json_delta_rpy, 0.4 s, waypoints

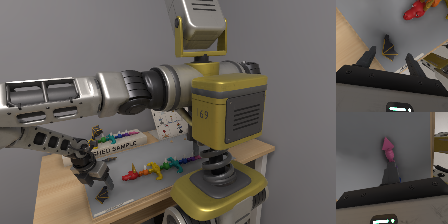R 278 -170 48, 0 1 -100, -99 11 0, 0. L 253 299 73, 27 -29 -92, -73 -68 0, 78. Base. Camera -405 377 516, 83 -48 -27, -51 -86 -4

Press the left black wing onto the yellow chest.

{"right": {"position": {"x": 0.0, "y": 0.0, "z": -6.0}, "rotation": {"roll": -0.2, "pitch": 0.2, "yaw": 0.2}}, "left": {"position": {"x": 0.1, "y": 0.3, "z": -0.2}}, "base": {"forward": 0.1, "left": 0.1, "turn_left": 0.0}}
